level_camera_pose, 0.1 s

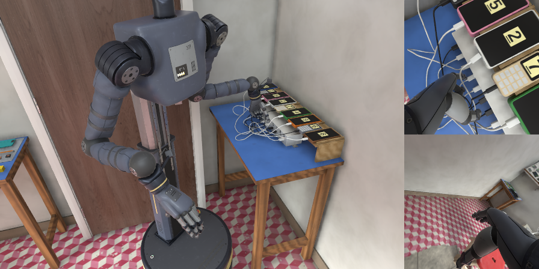R -91 661 548, 0 100 0, 88 0 -48, 96, tips 15 -12 123, 21 106 124, 4 106 125, -13 107 122, -28 104 102. L 311 759 1303, 42 72 -56, 15 -66 -74, 49, tips 15 -16 124, 16 -119 116, 5 -40 64, -10 -37 59, -22 -37 57. Base. Camera 830, -3 54 84, 100 5 0
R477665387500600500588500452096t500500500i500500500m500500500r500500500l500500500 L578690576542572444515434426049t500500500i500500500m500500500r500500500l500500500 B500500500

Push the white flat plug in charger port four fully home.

R478665387500600500588500452096 L581689575543570443509434426034i513509505m500500499l501500500
